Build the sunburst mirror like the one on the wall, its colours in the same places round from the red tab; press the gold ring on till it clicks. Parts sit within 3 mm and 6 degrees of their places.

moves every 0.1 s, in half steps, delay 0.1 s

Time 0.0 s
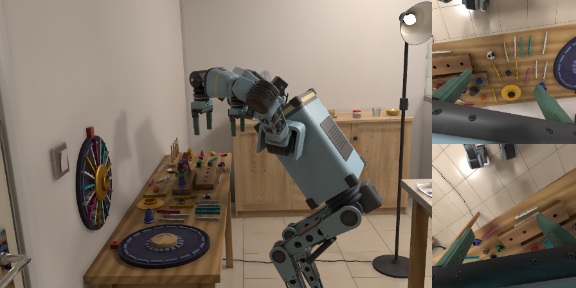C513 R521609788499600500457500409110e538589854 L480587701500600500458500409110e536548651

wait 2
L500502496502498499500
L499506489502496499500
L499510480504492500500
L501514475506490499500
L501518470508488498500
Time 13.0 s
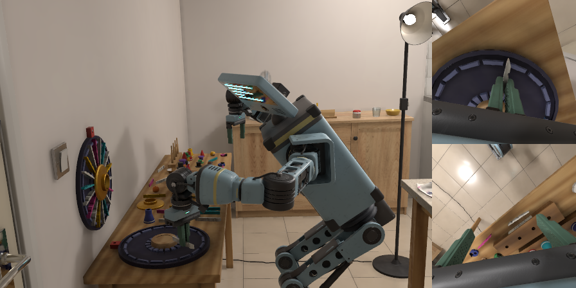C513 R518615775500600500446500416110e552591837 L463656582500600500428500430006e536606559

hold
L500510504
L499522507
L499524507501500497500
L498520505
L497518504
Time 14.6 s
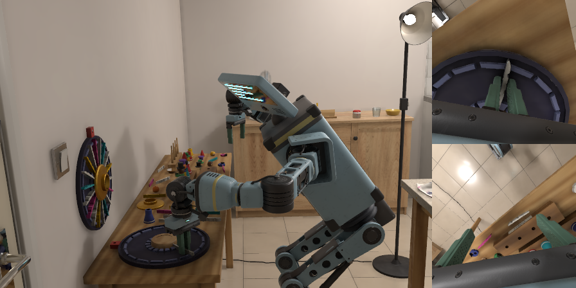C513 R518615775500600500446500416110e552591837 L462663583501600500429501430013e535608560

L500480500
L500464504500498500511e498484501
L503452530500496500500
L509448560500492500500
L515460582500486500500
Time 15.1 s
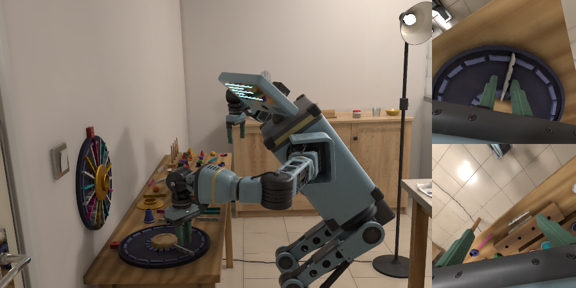C513 R518615775500600500446500416110e552590837 L463653590501600500431500428024e534605560

L518476593500482500500
L519488600502480499500
L519494600502478499500e466494521
L519498600500476500500e461494525
L518498602500474500500e454494533
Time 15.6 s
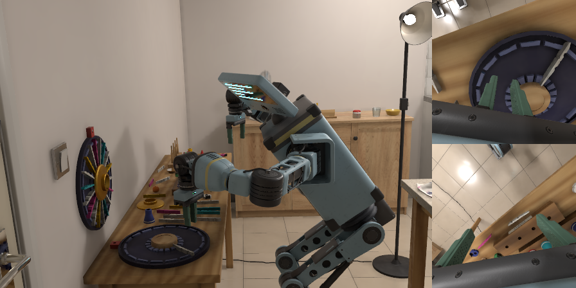C513 R518615775500600500446500416110e552591837 L468650616500600500446500416024e526604565

L518500602502474499500
L519500600502474499500
L519502600502474499500
L519502600500474500500
L519504600500476500500e445496562
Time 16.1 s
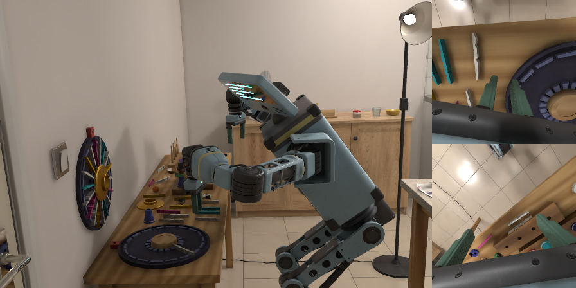C513 R518615775500600500446500416110e552590837 L472650641500600500466500406024e515604574

L519504600500478500500e447496565
L518508598502480499500e451500568
L516514592502484499500e457504567
L513518569500488500500
L509520542
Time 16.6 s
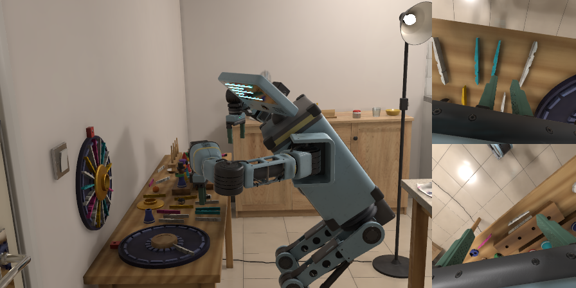C513 R518615775500600500446500416110e552590837 L477653668499600499484499401024e499605594

L504514518502498499500
hold
L500500500
L500500500500500500500
L500504500
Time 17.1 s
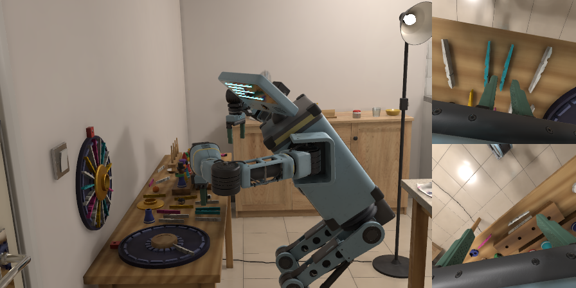C513 R518615775500600500446500416110e552590837 L477654670500600500485500401024e499606596

L500520500
L500536500
L499542498
L499538498498500501500
L500528500
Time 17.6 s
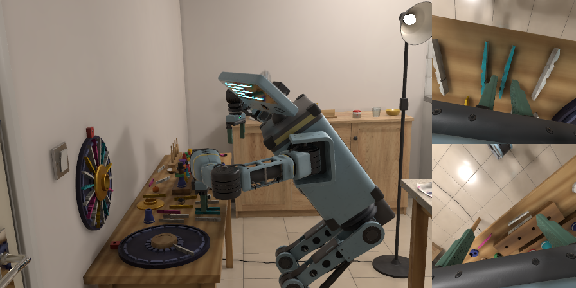C513 R518615775500600500446500416110e552590837 L477663670500600499485499401024e499610596

L501516502
L500506500
hold
L500500500500500500476
L500500500
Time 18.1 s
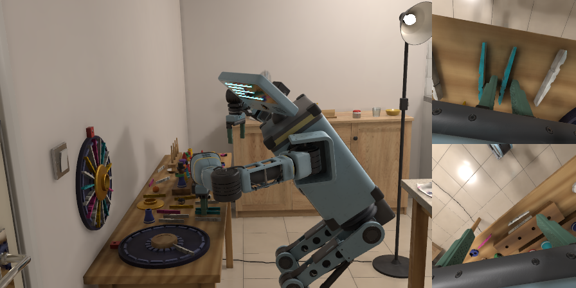C513 R518615775500600500446500416110e552590837 L477665670499600499485499401023e499611596

hold
hold
L500498500
L500480500
L496460495500502500500
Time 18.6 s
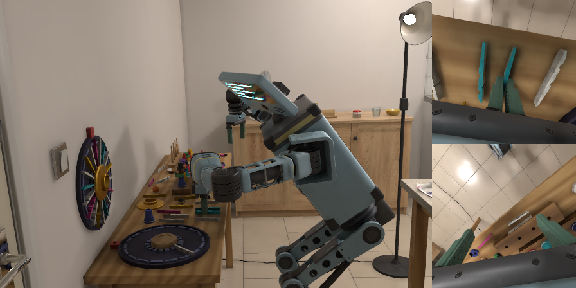C513 R518615775500600500446500416110e552590837 L477663670499600499485499401006e499611596

L473446475500510500500e506468484
L446444453500516500500e512466474
L429458436500522500500e514476473
L422476431500526500500e516488472
L418490426500528500500e511496481
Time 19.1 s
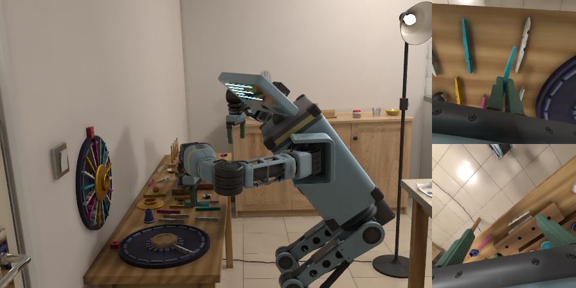C513 R518615775500600500446500416110e552591837 L463652657500600499470500405006e502604591

L416494427501530502500e507496488
L418498426499532503500
L418500426499534503500
L418502426499532503500
L418506426499530503500
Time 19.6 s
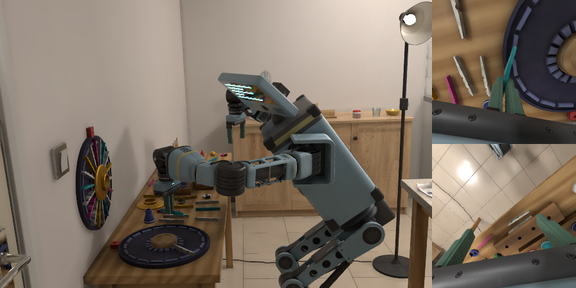C513 R518615775500600500446500416110e552591837 L441651637500600500443500418006e502604590

L416510427499528503500
L420516432498524501500
L442522448498516501500
L463524469499510503500
L482516486
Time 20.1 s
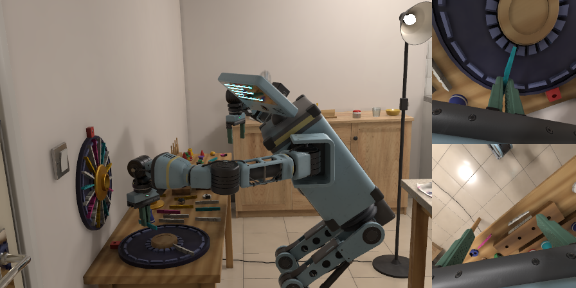C513 R518615775500600500446500416110e552591837 L424655621500600500429500429006e498606597

hold
hold
hold
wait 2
L503510501499500498500e499496503
L505518502499498498500
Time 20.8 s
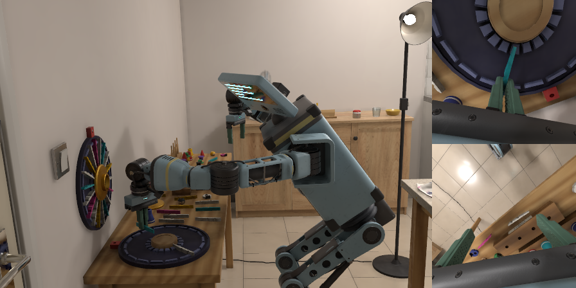C513 R518615775500600500446500416110e552590837 L424656621500600500429500430006e498606598

L507522501499498498500
L505522497
L501518497
L502516499
L500512500
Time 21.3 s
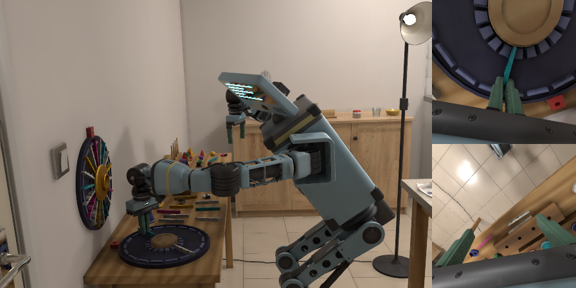C513 R518615775500600500446500416110e552590837 L425661621501600499429500429006e498608597

hold
hold
hold
L500502500500500500510
L500502500500500500507
hold
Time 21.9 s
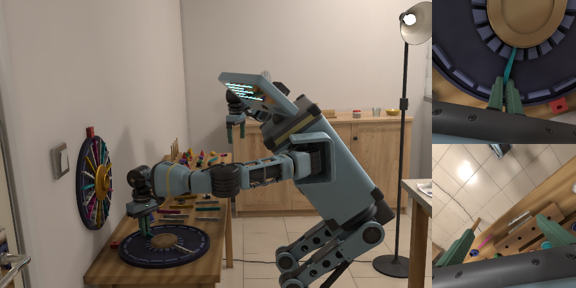C513 R518615775500600500446500416110e552590837 L425663621501600499429500429015e498608597

hold
L500488500
L500470500
L504452518501496502511
L514446547504490503500
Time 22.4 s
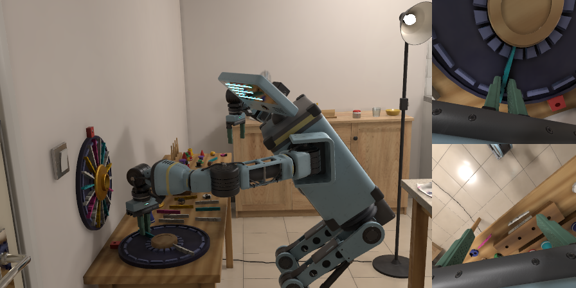C513 R518615775500600500446500416110e552590837 L425659621501600499430500429013e498606597

L520452575504482505500
L527472593504476505500e498488505
L527486602507470505500e497492508
L528494604508468507500
L530500603506468508500
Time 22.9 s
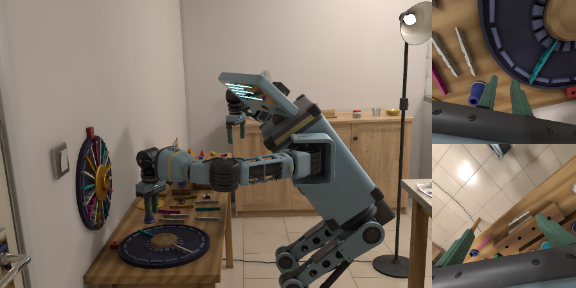C513 R518615775500600500446500416110e552591837 L431650644495600503446500416024e497603599

L530502603504468509500
L527506602504468509500
L527508602506472508500e483500544
L521514585504478505500
L513520558502486504500
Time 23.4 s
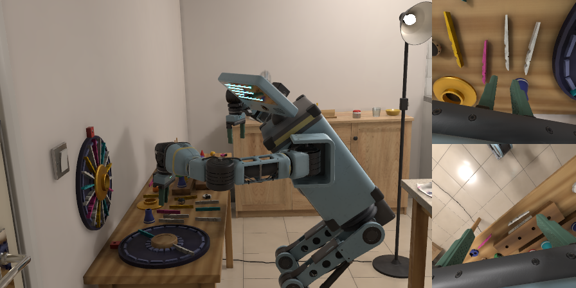C513 R518615775500600500446500416110e552591837 L438651671485599505471500404024e493604609

L506522530
L503512510501498502500
hold
L500500500
hold
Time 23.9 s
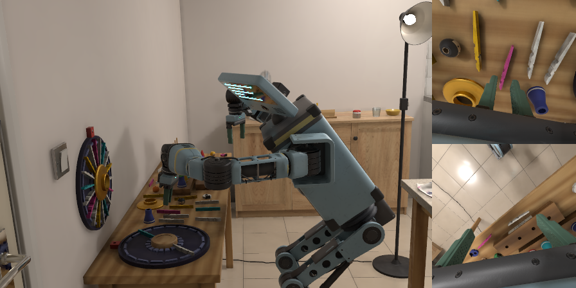C513 R518615775500600500446500416110e552591837 L439654677483598504476500403024e492606611

L498510501
L496528500
L494540501
L492540502
L495532503
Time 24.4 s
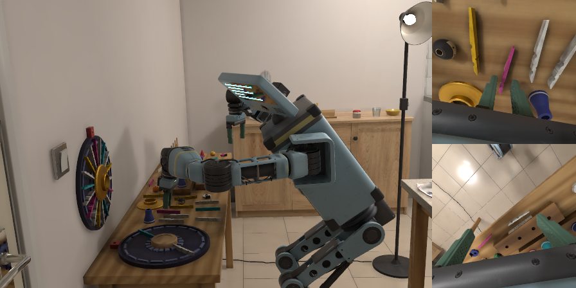C513 R518615775500600500446500416110e552591837 L438661678483598504476500403024e492610612

L496520502
L497512499
hold
hold
L500500500498500501476
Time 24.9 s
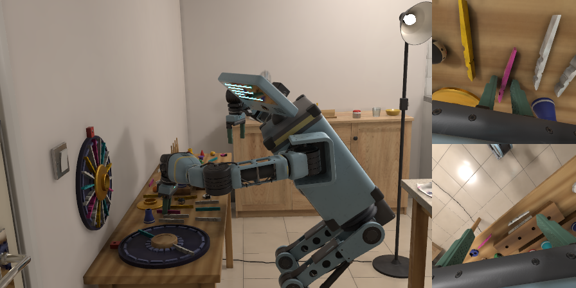C513 R518615775500600500446500416110e552591837 L437665678483598504476500403024e492611613

hold
hold
hold
L501496502
L503480501
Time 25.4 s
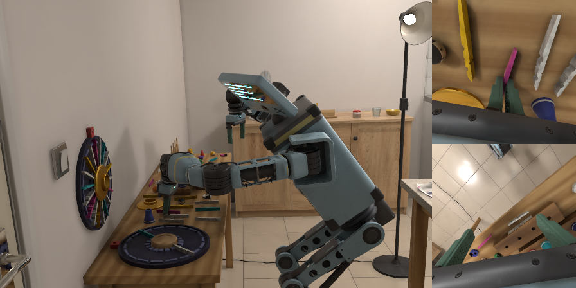C513 R518615775500600500446500416110e552591837 L437665678483598503476499403006e492611613

L504460494e502474490
L509442469e508466470
L513436440502498499500e516468446
L515454415501496497500e528480424
L514478400499494498500e534492419
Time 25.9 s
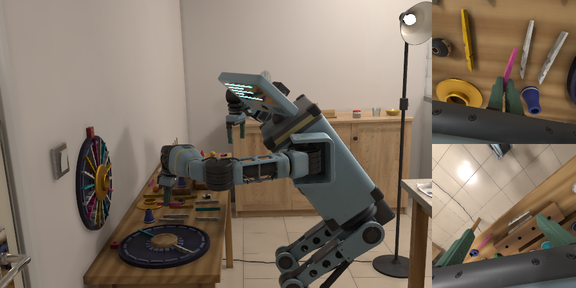C513 R518615775500600500446500416110e552591837 L440652669482598504477500403006e496604602

L510494393500494500500e538500422
L503498392500494500500e540500427
L492500391499494498500e538500440
L480502394499494498500e536502450
L464500398500492500500e527500465
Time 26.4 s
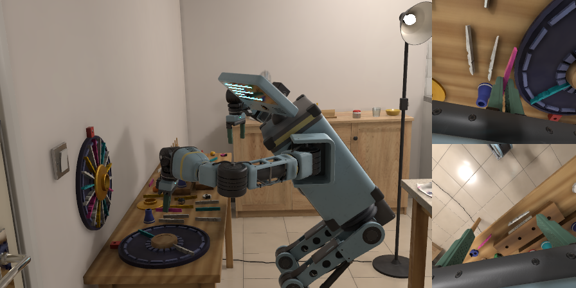C513 R518615775500600500446500416110e552591837 L440651640483599503482500402006e506604584

L453500403500494500500
L442500408500494500500
L434502414498494501500
L428508419498494501500
L431514427499496503500
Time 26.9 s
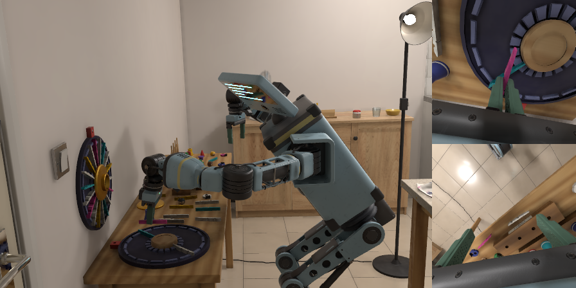C513 R518615775500600500446500416110e552590837 L426651615484599502488501401006e505605585

L447522446499496503500
L466526470
L483518488
L495506498
hold
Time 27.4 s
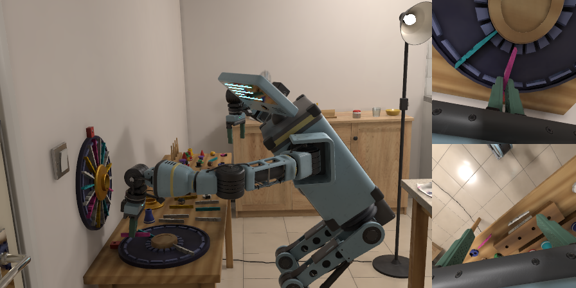C513 R518615775500600500446500416110e552590837 L416656604483599502490500400006e502607590

hold
L500510500
L501520502497498499500
L503524501
L504520500e504502494
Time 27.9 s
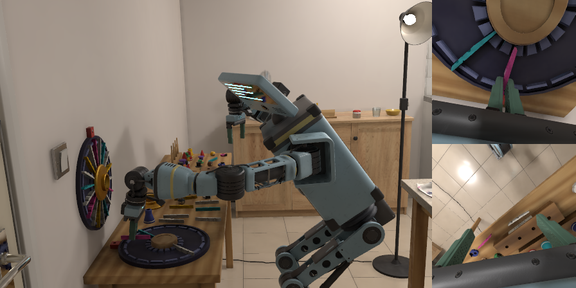C513 R518615775500600500446500416110e552590837 L416659605483599501491499400006e502608590

L504518498
L502514499
L500512500
L498506501
hold
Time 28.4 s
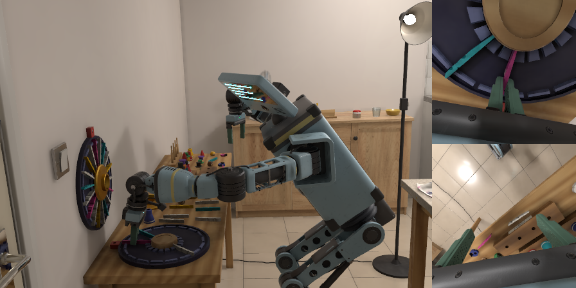C513 R518615775500600500446500416110e552591837 L417663604483599501491499400006e502609590

hold
hold
L500500500500500500510
L500500500500500500507
hold
hold
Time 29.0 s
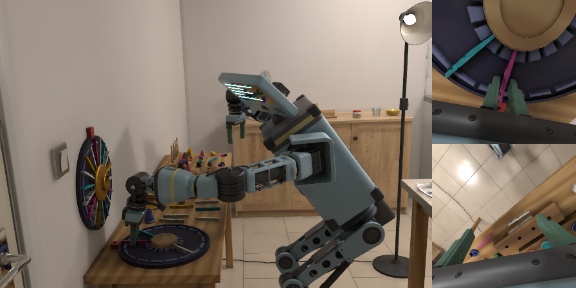C513 R518615775500600500446500416110e552591837 L417663604483599501491499400013e502609590

L502490499
L502474499
L510456515500498500511
L524444541
L538450564
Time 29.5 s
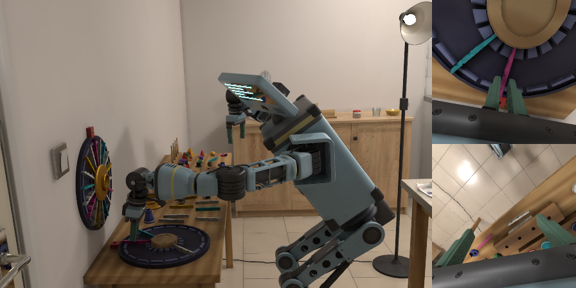C513 R518615775500600500446500416110e552591837 L418657605483599500492499400016e503607589

L545468580e511484486
L550486589502498499500e504490494
L549492592e500496500
L549498592502498499500e495500507
L550500594e491500513
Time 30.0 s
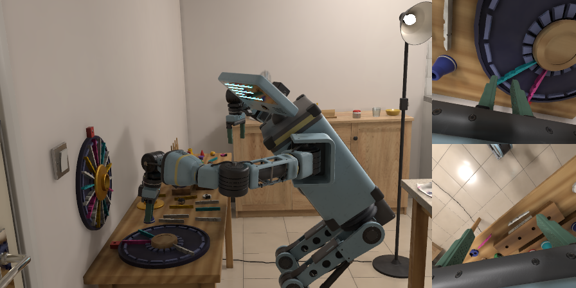C513 R518615775500600500446500416110e552591837 L431649629482598500493499400024e504603586

L550502594e487500520
L549502592502498499500
L546506591
L547512593
L537518577
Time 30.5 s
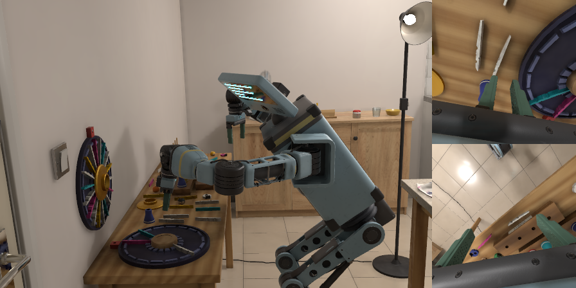C513 R518615775500600500446500416110e552591837 L443650654482598501495500400024e500605594

L523522551
L510520526502498499500
L504510509
L501502502
Le500492500
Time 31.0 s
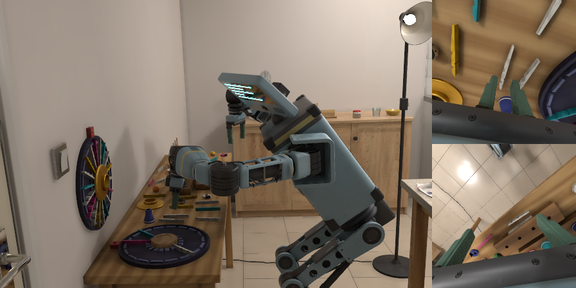C513 R518615775500600500446500416110e552591837 L448654664482598501496500400024e498607598

hold
hold
hold
L496518500499502498500
L493538499
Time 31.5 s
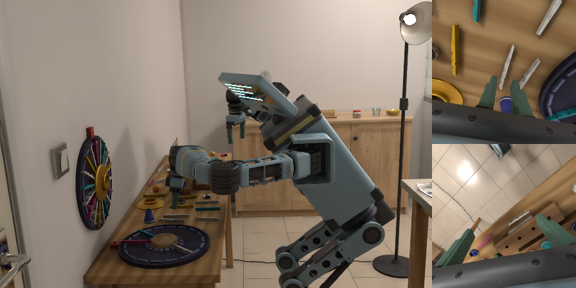C513 R518615775500600500446500416110e552591837 L448655664482598501495500400024e498606598

L493544499498502501500
L494538501
L496526502
L496516500
hold
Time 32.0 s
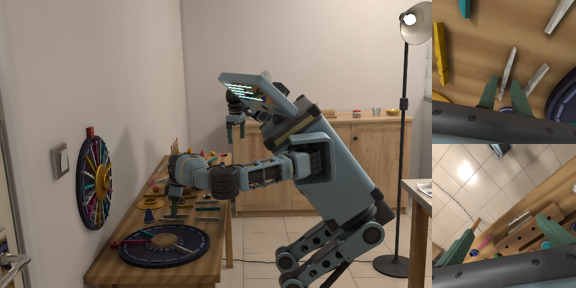C513 R518615775500600500446500416110e552591837 L446664664482598500494499400024e497611599

L500502500
L500500500500500500476
L500500500
hold
hold
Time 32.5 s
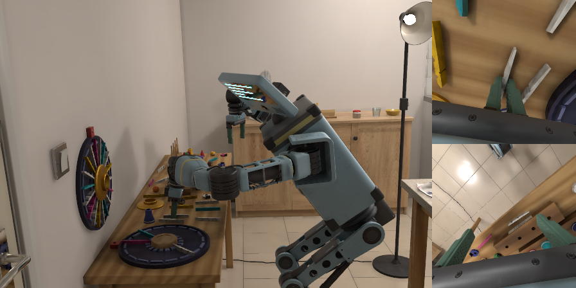C513 R518615775500600500446500416110e552591837 L446665664482598500494499400007e497611599

L500496500
L502478499
L501458493500498500500
L489446463500496500500
L473446431500492500500e519468462
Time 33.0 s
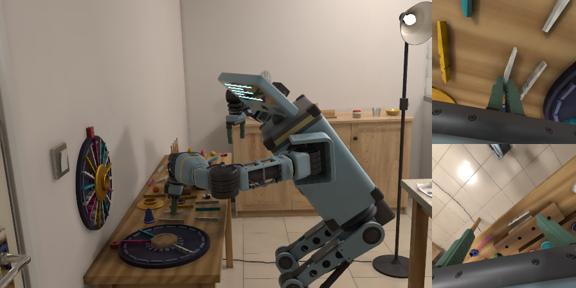C513 R518615775500600500446500416110e552591837 L446659663482598500495499400006e498608597

L465460408500488500500
L458476400500488500500
L455490397500486500500
L454496396500486500500
L454498396500486500500e516494477
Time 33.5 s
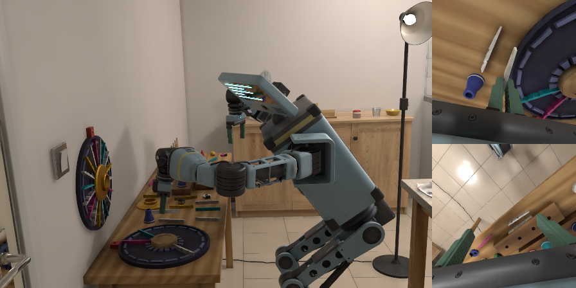C513 R518615775500600500446500416110e552591837 L436651637483599499506500400006e504605587

L454500396500484500500e512492483
L454502396498484501500
L454504396498486501500
L453508398498488501500
L456514404498490501500
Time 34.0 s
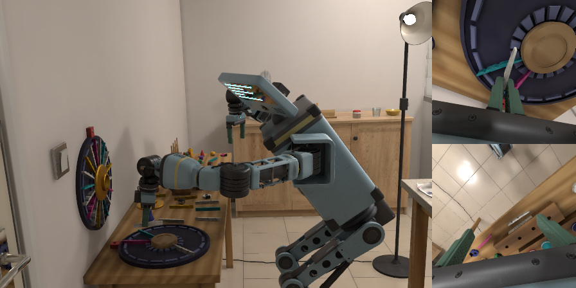C513 R518615775500600500446500416110e552591837 L425651612484599497519500402006e505604585

L465520428498492501500
L476522454
L488516479498498501500
hold
hold
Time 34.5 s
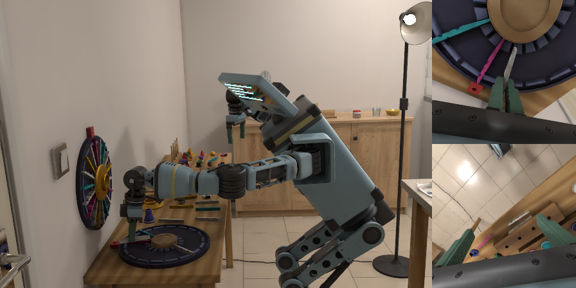C513 R518615775500600500446500416110e552591837 L417656595484599495525499403006e503606589

hold
L501510502
L501520502503498501500
L503522501
L504520500500498500500e504502494
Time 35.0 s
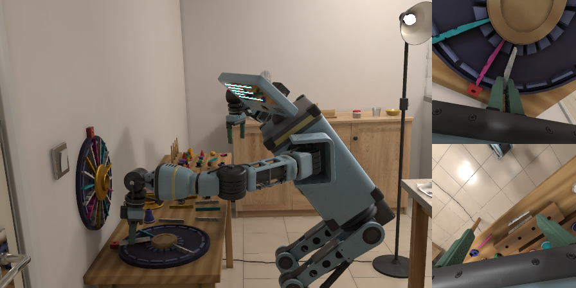C513 R518615775500600500446500416110e552591837 L417658595483599496525500403006e503608588

L503518501
L500516500
L500512500
L500506500
hold
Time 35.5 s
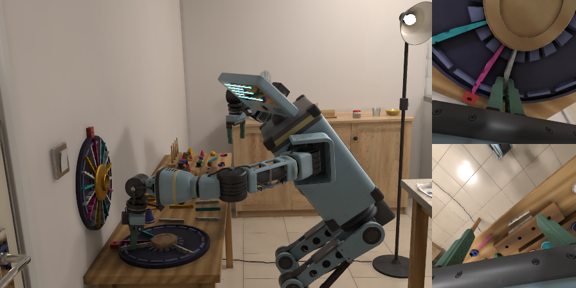C513 R518615775500600500446500416110e552591837 L418662595484599496526500403006e503609588

hold
L500500500500500500510
L500500500500500500507
hold
hold
L500492500
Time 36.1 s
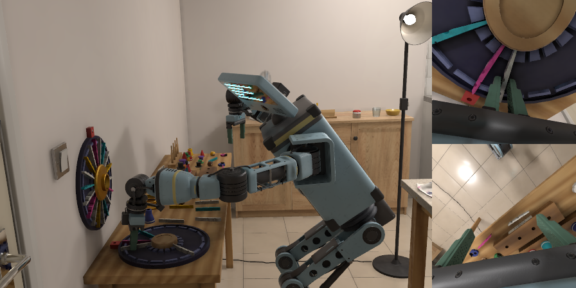C513 R518615775500600500446500416110e552591837 L418662595484599496526500403013e503609588

L502476499
L509458514500502500511
L522446536500506500500
L531450560500512500500
L539466577500516500500
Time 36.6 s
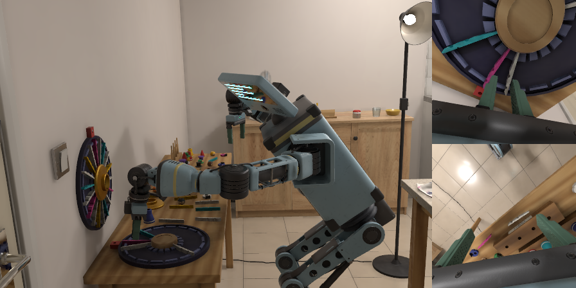C513 R518615775500600500446500416110e552591837 L421653600483598496523500403024e505605586

L542484586500520500500e506490490
L542492591502522499500e503492496
L543496593502524499500e500498500
L544500592501524497500e495502507
L543500590499524498500e494502510
